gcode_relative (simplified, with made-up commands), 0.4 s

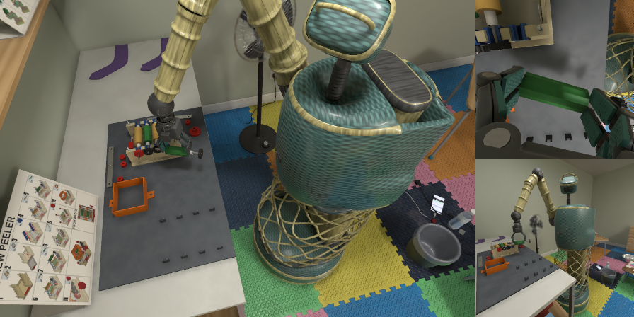R 569 -158 157, 0 1 -100, -94 35 1, 92. Base. Camera 434 568 1012, -9 -58 -81, -98 20 -4

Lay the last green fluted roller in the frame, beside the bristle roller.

G91 G1 X24.0 Y-75.1 Z16.7 A0.2 B0.3 C-28.7 S80.8
